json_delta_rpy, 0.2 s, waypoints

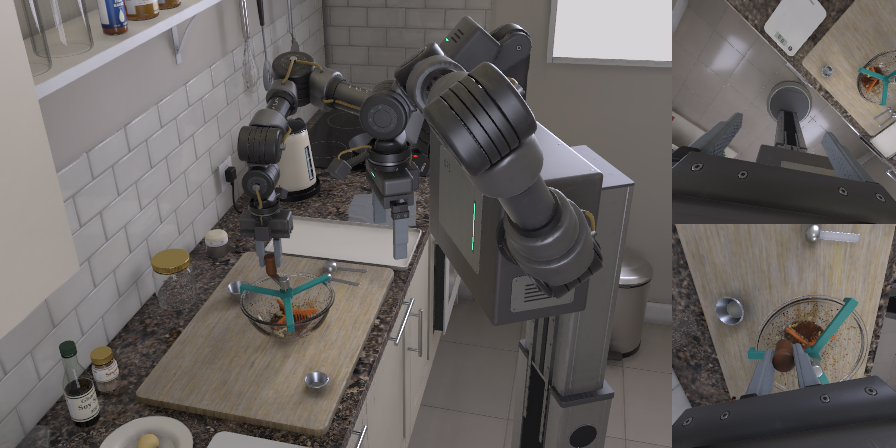R 460 -319 169, -1 0 -100, -94 34 1, 26. L 302 137 464, 0 0 -100, 0 -100 0, 110. Base. Camera 578 1158 1063, -16 -86 -48, -98 21 -5

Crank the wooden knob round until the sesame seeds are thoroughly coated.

{"right": {"position": {"x": 22.6, "y": 19.3, "z": -0.2}, "rotation": {"roll": 0.0, "pitch": -0.5, "yaw": -0.1}, "grip": 0.00}, "left": {"position": {"x": 0.3, "y": 0.6, "z": -0.2}}, "base": {"forward": 0.1, "left": 0.0, "turn_left": 0.0}}
